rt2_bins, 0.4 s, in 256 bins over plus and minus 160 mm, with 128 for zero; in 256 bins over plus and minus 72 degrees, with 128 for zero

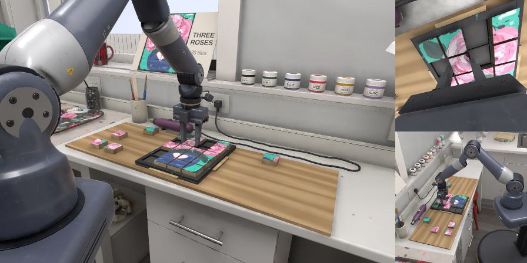R 534 -243 43, 1 0 -100, -50 -87 0, 44. Base. Camera -275 -266 381, 94 0 -35, 0 -100 1

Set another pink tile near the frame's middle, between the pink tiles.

0 128 127 127 128 128 128 129 128 128 128
